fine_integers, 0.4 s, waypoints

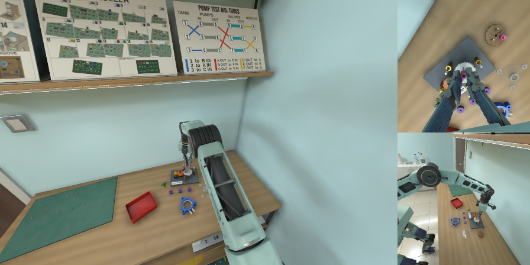R 667 163 892, 0 -1 -100, -35 -94 1, 12. Base. Camera 10 130 1535, 85 -5 -52, -6 -100 0
66659,16326,89212,30868,-5534,2,1216,0,0,0

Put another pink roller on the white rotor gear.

66681,16358,88245,30902,-5543,27,0,-1,-2,0
